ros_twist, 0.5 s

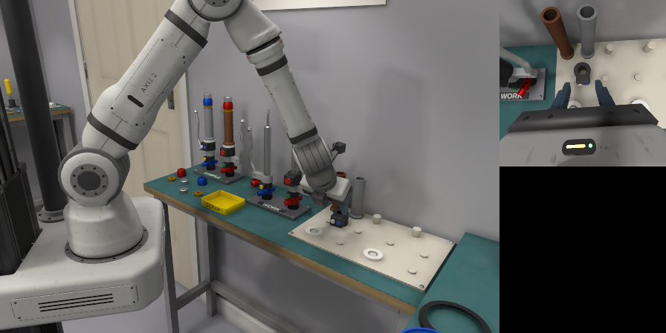R 602 74 71, 46 40 -79, 65 -76 -1, 47. Camera 223 -719 499, 18 92 -35, 98 -20 0

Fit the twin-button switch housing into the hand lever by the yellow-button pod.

twist: {linear: {x: 0.027, y: 0.022, z: -0.080}, angular: {x: -0.01, y: 0.00, z: 0.03}}
gripper: {position: 0.047}
